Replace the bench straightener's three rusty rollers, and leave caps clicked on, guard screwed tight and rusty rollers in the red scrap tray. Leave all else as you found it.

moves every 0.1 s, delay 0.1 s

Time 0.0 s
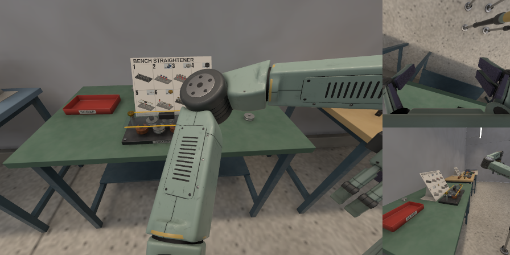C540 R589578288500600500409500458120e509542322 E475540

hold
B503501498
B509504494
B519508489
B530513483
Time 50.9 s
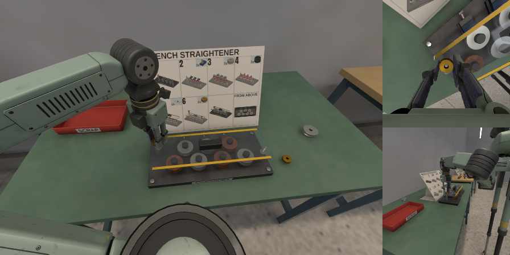C549 R473596321500600500591500459028e414542252 E493549

R501500497500441500500e500499498
R501500497500441500500e499502500
R501500498500439500500e500500500
R502500498499441499500e501498500
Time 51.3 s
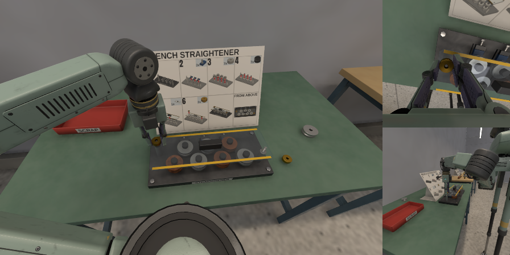C549 R473596321500600501592500540028e414542252 E493549

R502500498499440499500e499502501
R502500498500439499500e500500500
R502500498500440499500e501498499
R502500498500441499500e501498499
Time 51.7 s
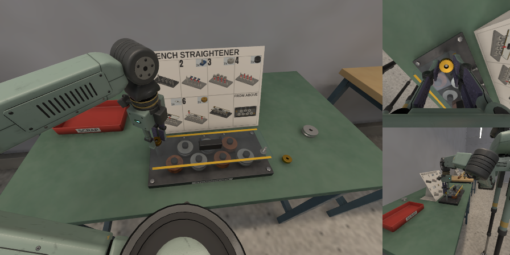C549 R473596321499600500531500595028e414542252 E493549

R502500498500444499500e501498498
R502500499500463499500
R502500499500485500500
hold
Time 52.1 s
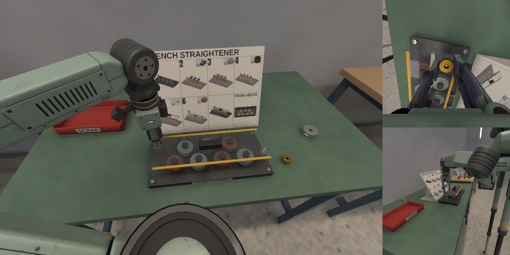C549 R473596321499600500470500595028e415540252 E493549

hold
R500500500500500500500
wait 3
R501500499500500500510
R502499499500504499500
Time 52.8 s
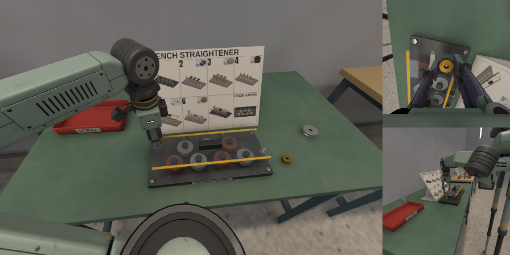C549 R473596321499600500470500595028e415540252 E493549

R501499499500523499500
R500500500500544500500
R500501500500556500500e490532514
R500500500500560500500
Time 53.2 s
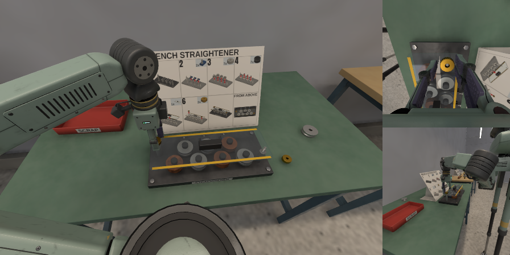C549 R473596320500600500499500600038e413545253 E493549

R500500500500559500500e497514507
R500500500500559501500e500500501
R500500500500558501500e501496499
R500500500500559500500e501498499
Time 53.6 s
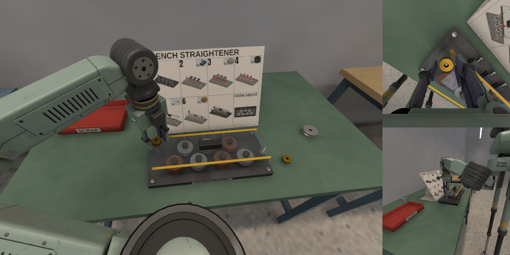C549 R473596320500600500574500567038e411552257 E493549

R500500500499559500500e501497500
R500500500500558500500e499502500
R500500500500558500500e500500500
R500500500500559500500e499503501
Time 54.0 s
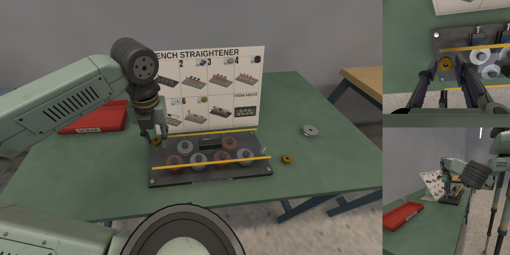C549 R473596320500600500600500491038e411551257 E493549

R500500500500558500500e500500500
R500500500500560500500e501496498
R500500500500560500500e500499499
R500500500500560500500e500500500
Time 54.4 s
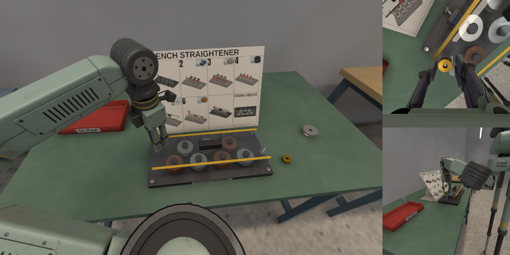C549 R473596320500600500551500414038e411551256 E493549

R500500500500559500500e500500500
R500500500500559500500e499503501
R500500500500559500500e500501501
R500501500500560500500e500503502
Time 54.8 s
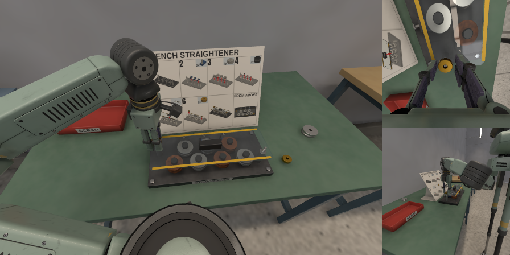C549 R473596320500600500482500402038e411552257 E493549

R500500500500559500500e500500500
R500500500500559500500e502495499
R500500500500559500500e501498500
R500500500500559500500e500500500
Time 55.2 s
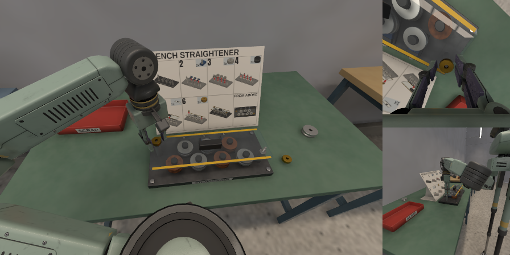C549 R473596320500600500410500457038e411552257 E493549

R500500500500560500500
R499500500500555501480e497518510
R500500500500536500500
R500500500500509500500
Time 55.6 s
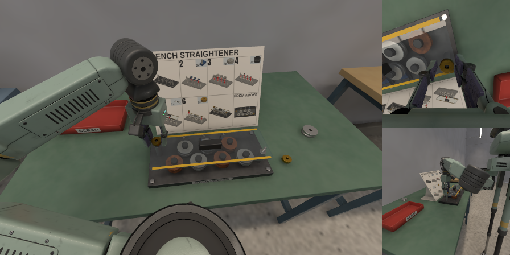C549 R473596320500600500404500527037e411556259 E493549

R501500500500478500500
R501500500500455500500
R501500500500443500500e507469486
R501500499500439500500
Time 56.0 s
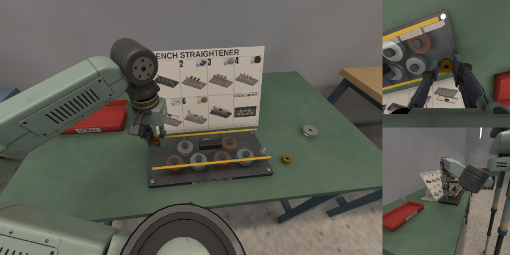C549 R473596321500600500400500510029e411554258 E493549

R501500499500441500500
R500500499500441500500e505484493
R500500499500441500500e501496498
R500500499500441499500e501500500
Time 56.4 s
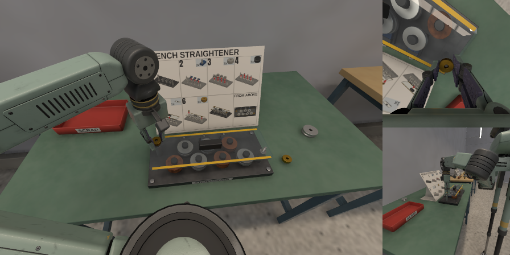C549 R473596321500600500426500432028e414542252 E493549

R500500499500441499500e500501499
R500500499500441500500e499501499
R500500498500441500500e500501500
R500500498500442500500e500501499
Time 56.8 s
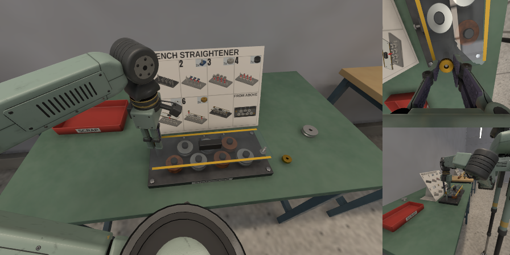C549 R473596321500600500502500400028e414542253 E493549

R500500498500440500500e500500499
R500500498500441500500e500499498
R500500498500440500500e499501499
R501500497500441500500e499501499
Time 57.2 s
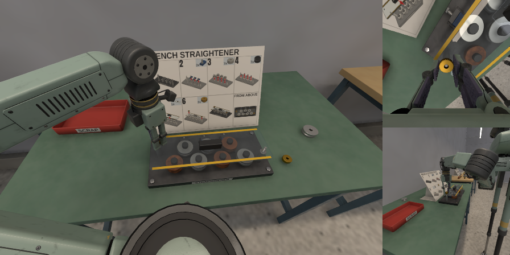C549 R473596321500600500581500441028e414542252 E493549

R501500497500440500500e500500499
R501500497500442500500e500501500
R501500497499440500500e500500500
R501500497499441500500e500499500
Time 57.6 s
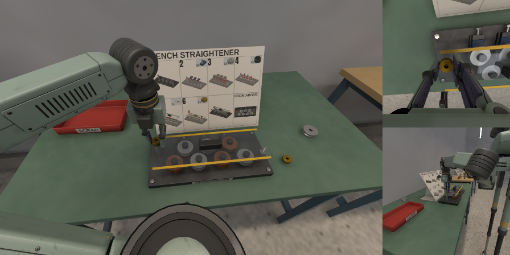C549 R473596321500600501599500511028e414542252 E493549

R502500497499441500500e500499500
R502500498499441499500e500501501
R502500498499441499500e500500500
R502500498500440499500e500501501
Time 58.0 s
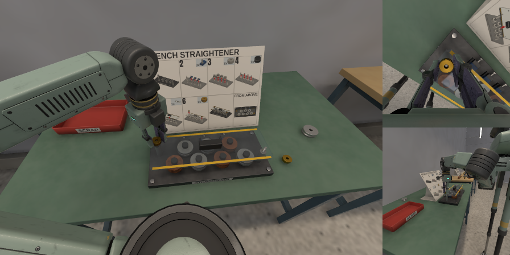C549 R473595321499600501559500580028e414542252 E493549

R502500498500440500500e502494498
R502500498500444499500e502496498
R502500499500463499500e501499499
hold
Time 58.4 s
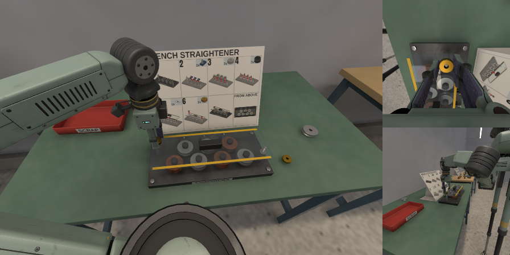C549 R473596321499600500481500598028e415540252 E493549

R502500499
hold
R500500500500500500500
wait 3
R501500499500501500510
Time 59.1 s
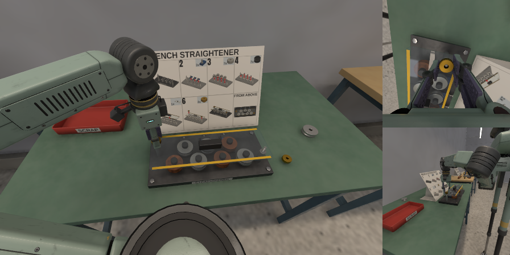C549 R473595321499600500468500595028e415540252 E493549

R502500499500505500500
R502500499500524500500
R501500500500545500500
R500501500500557500500e490534515
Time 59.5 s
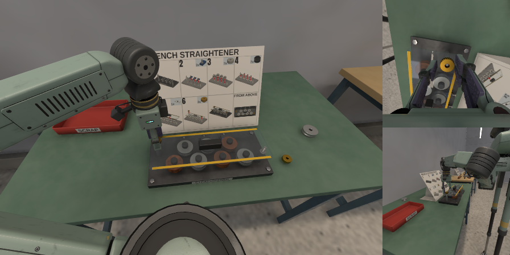C549 R473595320499600500481500598038e414542253 E493549

R500501500499558500500e494523512
R500500500499559500500e497513507
R500500500500560500500e500501501
R500500500500560500500e499502500
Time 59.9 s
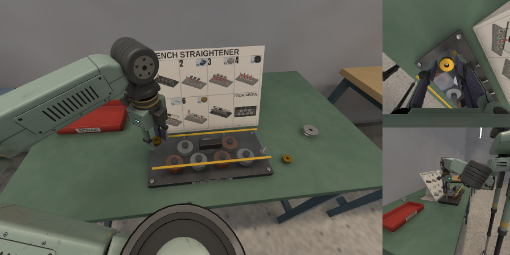C549 R473595320500600500558500582038e412551257 E493549

R499500500500558500500e500500500
R500500501500560500500e501496498
R500500500500560500500e500498498
R500500500500558500500e500501500
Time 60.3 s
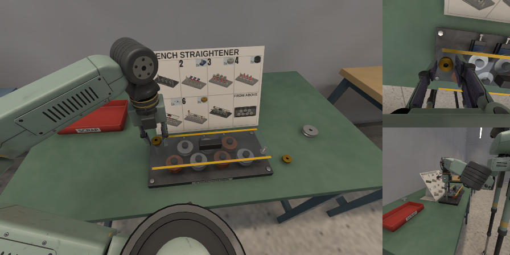C549 R473596320500600500599500511038e412551256 E493549

R500500500500558500500e500500500
R500500500500558500500e499503501
R500500500500560500500e500501501
R500500500500560500500e501497499
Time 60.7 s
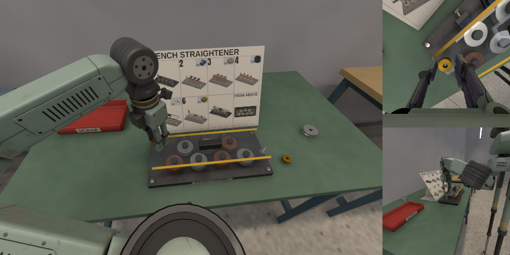C549 R473595320500600500568500426038e411552257 E493549

R500500500500558500500e500499499
R500500500500559500500e500499499
R500500500500560500500e500503502
R500500500500560500500e500501501
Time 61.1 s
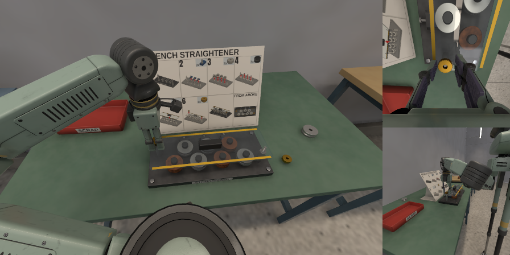C549 R473595320500600500502500400038e411551257 E493549

R500500500500558500500e500500500
R500500500500559500500e501498500
R500500500500558500500e501498500
R500500500500558500500e501498500
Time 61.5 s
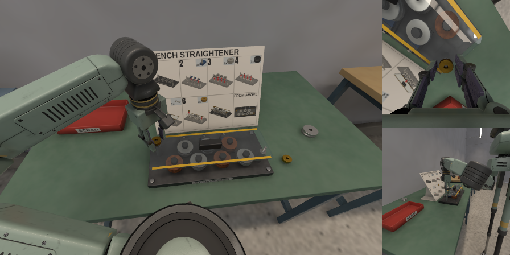C549 R473595320500600500427500432038e411552257 E493549

R500500500500559500500e500502502
R500500500500558500500e500500501
R500500500500556500480e499505503
R499500500500535500500
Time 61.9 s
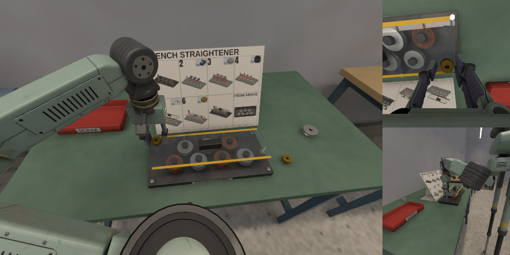C549 R473596321500600500402500518038e411552257 E493549

R500500500500510500500
R500500500500478500500
R501500499500455501500e506474489
R500500500500443500500
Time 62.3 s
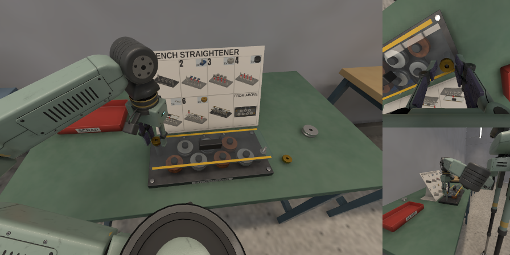C549 R473596320500600500402500518038e412549256 E493549

R500499500500442500500e507477489
R500500500500441499500e505486492
R501500499500441500500e501496497
R500500499500441500500e499503500
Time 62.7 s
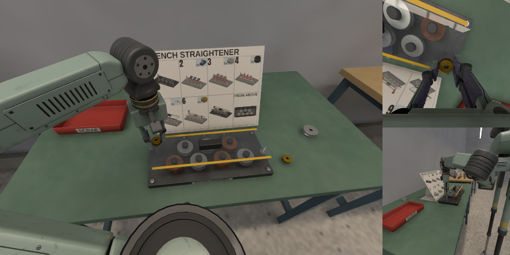C549 R473595321500600500420500440029e414542252 E493549

R500500499500441500500e500500499
R500500499500441500500e500500499
R500500499500442500500e499502500
R500500499500441500500e499500498
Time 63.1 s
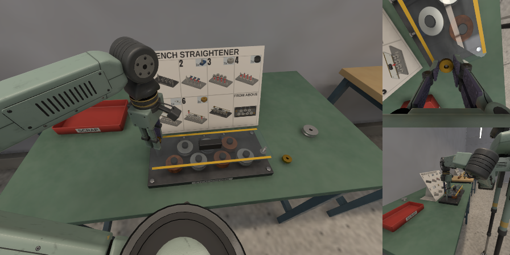C549 R473595321500600500491500400028e414542253 E493549

R500500498500441500500e500501499
R500500498500442500500e499503500
R500499498500441500500e500499498
R500499497500440500500e500500499
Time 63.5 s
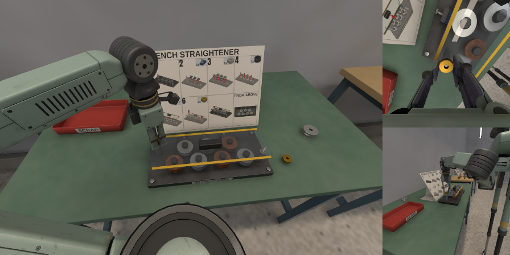C549 R473595321500600500559500419028e414542252 E493549

R500500497500442500500e500502500
R501499497500441500500e501498499
R501499497499441500500e501498500
R501500497499441500500e499502502
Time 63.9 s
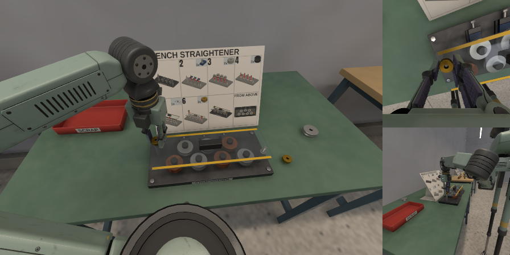C549 R473595321500600501600500490028e414542252 E493549

R501499497499440500500e499503502
R501499497499440500500e500500501
R502499497499442500500e500500501
R502499498499440499500e500500501
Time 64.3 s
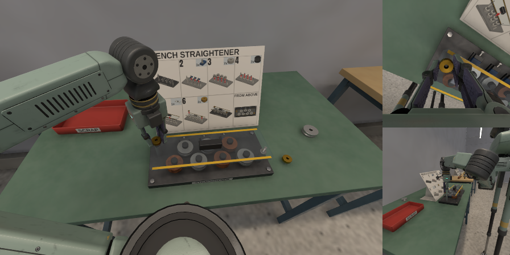C549 R473595321500600501575500567028e414542252 E493549

R502499498500442499500e500501501
R502499498500441499500e503494498
R502499498500445499500e502496499
R502499498500465499500
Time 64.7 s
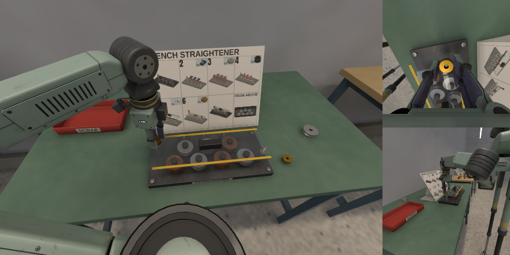C549 R473595321499600500500500600028e415541252 E493549

R502500499500485499500
hold
hold
R500500500500500500500
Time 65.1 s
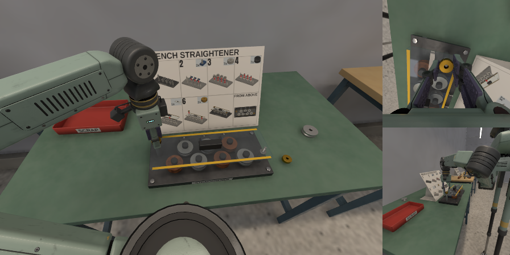C549 R473595321499600500468500595028e415540252 E493549

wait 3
R501499499500501500510
R502499499500506500500
R502499499500525499500
R501500500500545500500
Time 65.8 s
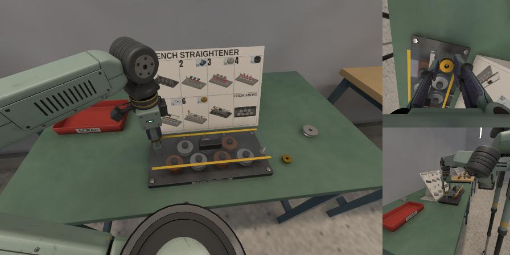C549 R473595320499600500471500596035e415540252 E493549

R500500500500556500500e490532514
R500500500500560500500e494523512
R500500500500559500500e497514507
R500500500500558501500e500501502
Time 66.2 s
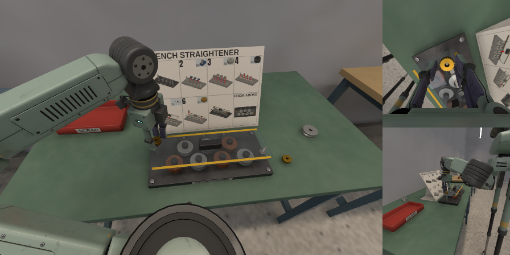C549 R473595320500600500550500587039e411552256 E493549

R500501500500559500500e500502501
R500500500500559500500e500500500
R500500500500559500500e501496498
R500500500500560500500e501498500
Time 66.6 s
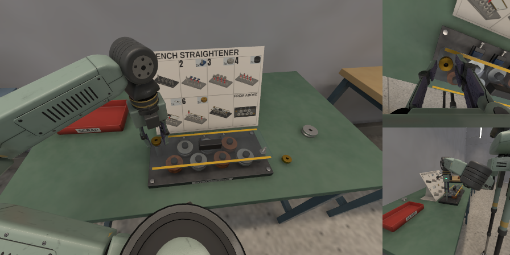C549 R473595320500600500595500532039e411552257 E493549

R500500500500559500500e500502501
R500500500500559500500e500501501
R500500500500559500500e500502502
R500500500500558500500e500500500
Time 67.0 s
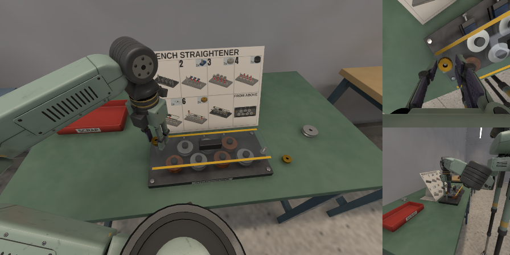C549 R473595320500600500587500451039e411552257 E493549

R500500500500559500500e501496498
R500500500500560500500e500500500
R500500500500559500500e500500500
R500500501500559500500e499503501
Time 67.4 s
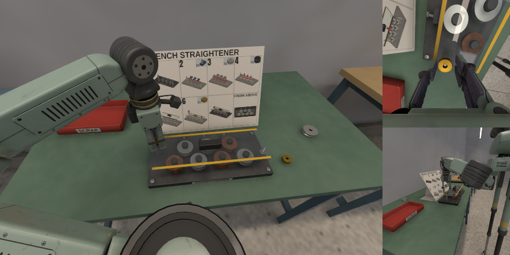C549 R473595320500600500523500403039e411551257 E493549

R499500500500558500500e500500500
R500500500500559500500e501496498
R500500500500560500500e500498499
R500500500500559500500e500501501
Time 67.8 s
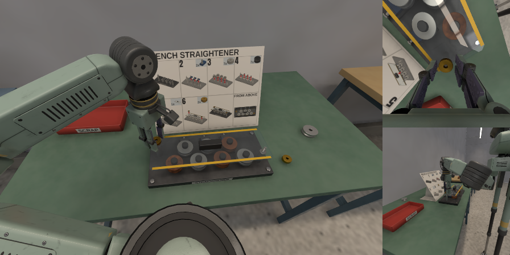C549 R473595320500600500443500418039e412551257 E493549

R500500500500560500500e500501501
R500500500500560500500e500502502
R500500500500560500500e500500500
R500500500500555500479e499505503
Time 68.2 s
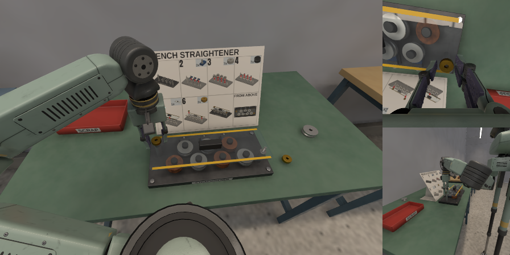C549 R473595320500600500400500498039e411552257 E493549

R500500500500535500500
R500500500500510500500
R500500500500479500500
R501500499500455500500e506475488
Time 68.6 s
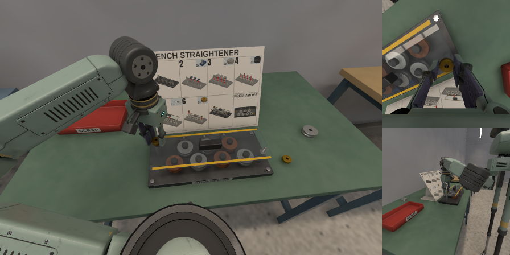C549 R473595321500600500407500537029e411554258 E493549

R501500499500442500500
R501500499500441500500
R501500499500440500500e506484493
R501500499499441500500e501498500
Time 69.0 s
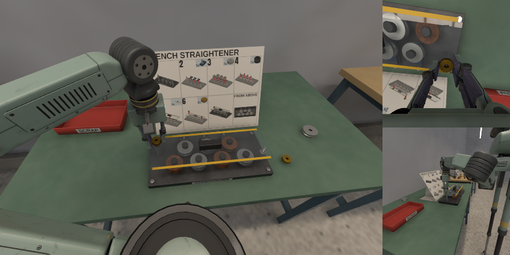C549 R473595321500600500405500468028e414543253 E493549

R500500499499441500500e498505503
R500500499500440500500e500499500
R500500499500440500500e500499499
R500500499500441500500e499502500
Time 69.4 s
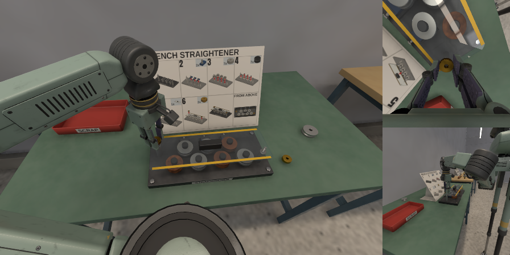C549 R473595321500600500460500408028e414542252 E493549

R500500498500440500500e500500499
R500500498500440499500e500500498
R500500498500440500500e499502499
R500500498500441500500e500499498
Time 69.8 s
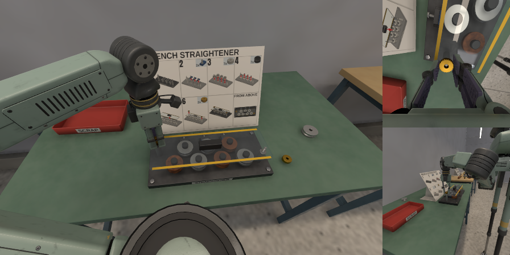C549 R473595321500600500541500409028e414542252 E493549

R501500498500440500500e500499499
R501500497500440500500e499502500
R501500497500441500500e501499499
R501500497499441500500e501498499
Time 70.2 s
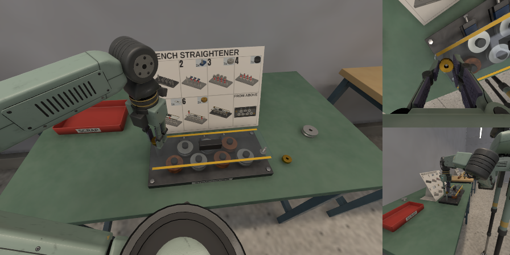C549 R473595321500600501598500480028e414542252 E493549

R501500497499441500500e500500501
R501500498499440500500e499502502
R501500498499440499500e499502501
R502500498500441499500e500501500
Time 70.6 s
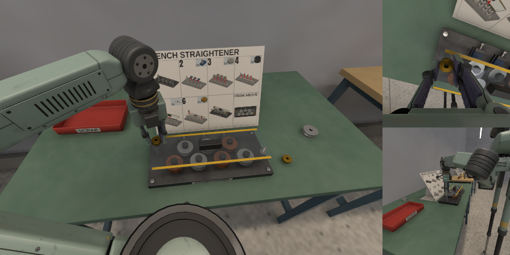C549 R473595321499600501581500559028e414542252 E493549

R502500498500441499500e500500500
R502500498500441499500e500500500
R502500498500441499500e502495498
R502499498500444499500e501497498
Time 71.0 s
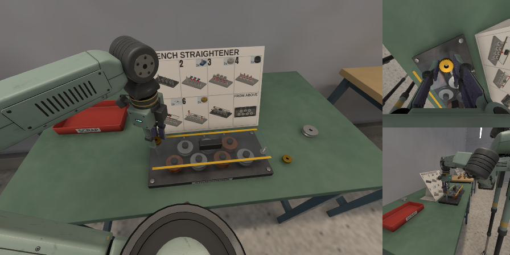C549 R473595321499600500512500599028e415541252 E493549

R502499499500463499500
R501498499499486499500
hold
hold
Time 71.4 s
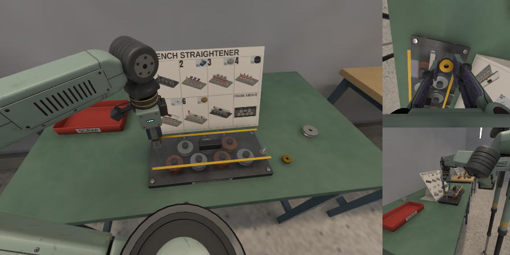C549 R473595321500600500469500595028e415540252 E493549

R502499499500500500500
hold
hold
R501490499
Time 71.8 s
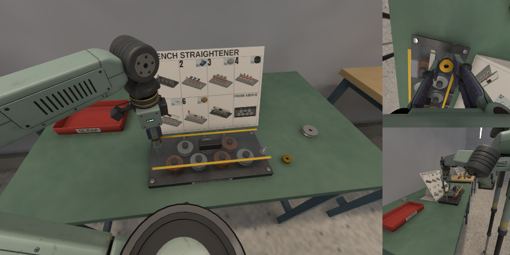C549 R473595321499600500469499595028e415540252 E493549

R500482500500502499500
R493483503500507499500
R483493507500513500500e495514502
R471508513499522500500
